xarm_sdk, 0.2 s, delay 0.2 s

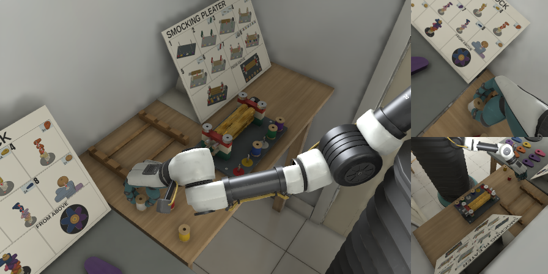R 619 -274 36, 15 -8 -99, 85 -49 17, 19, tips 15 28 124, 25 62 126, 6 62 125, -10 40 61, -21 39 55. Base. Camera 559 261 789, -12 -69 -71, -99 14 3
arm.set_servo_cartesian([618.5, -274.3, 36.2, 170.2, -0.2, 60.2])
arm.set_gripper_position(171)
arm.move_thumb(15.0, 27.6, 124.1)
arm.move_index(24.6, 61.5, 126.0)
arm.move_middle(6.3, 62.2, 125.2)
arm.move_ring(-9.5, 40.2, 60.6)
arm.move_little(-20.5, 39.5, 54.7)
base.move(0.0, 0.0, 0.0)

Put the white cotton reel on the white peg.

arm.set_servo_cartesian([614.1, -276.3, 58.4, 170.0, -0.1, 59.7])
arm.set_gripper_position(39)
arm.move_thumb(16.9, 40.1, 121.2)
arm.move_index(22.6, 53.5, 124.0)
arm.move_middle(6.2, 56.7, 123.3)
arm.move_ring(-9.5, 41.1, 57.3)
arm.move_little(-20.9, 40.4, 51.9)
base.move(-0.2, 0.1, 0.0)
